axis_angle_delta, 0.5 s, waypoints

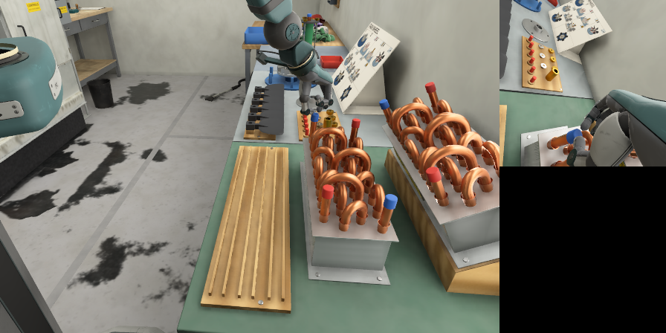R 681 2 150, 2 -11 -99, 99 14 0, 5, tips 18 32 106, 18 61 108, 6 43 74. Base. Camera 194 -584 468, 39 75 -53, 89 -46 -1

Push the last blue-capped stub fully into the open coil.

position: 0.3 -0.2 0.2; rotation: 0.83 0.09 0.55 0.1; gripper: 0.0; thumb: 0.0 0.5 0.0; index: 0.1 -0.9 0.0; middle: 0.0 0.0 0.1
base: 0.0 0.0 0.0
